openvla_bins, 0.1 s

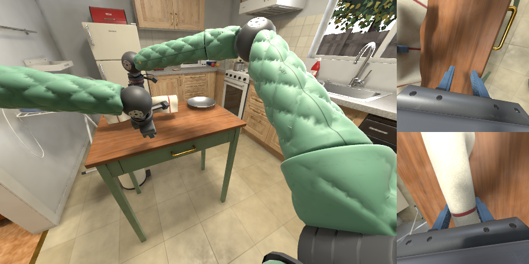R -304 -150 723, -6 76 65, 42 61 -67, 52. L -205 -4 567, -14 39 91, 38 87 -32, 38. Base. Camera 1239, 1 -84 -55

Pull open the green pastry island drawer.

138 133 120 125 130 127 98 144 135 121 132 123 133 89 128 128 128
